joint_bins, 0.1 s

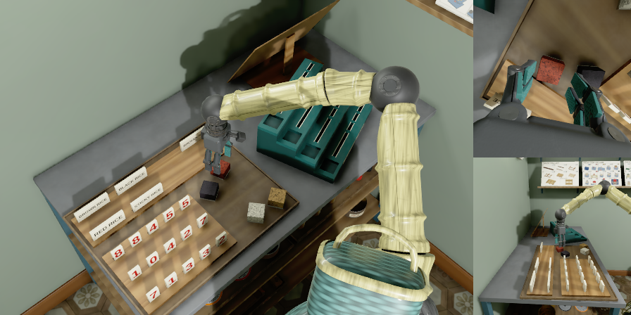R joints 130 29 44 99 -58 -64 15, 791 -145 84, 1 1 -100, -55 83 0, 66. Torso joints 500. Base. Camera -47 293 1337, 52 -31 -80, -52 -85 0

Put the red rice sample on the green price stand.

128 128 128 128 128 129 128 151 128 128 128 128
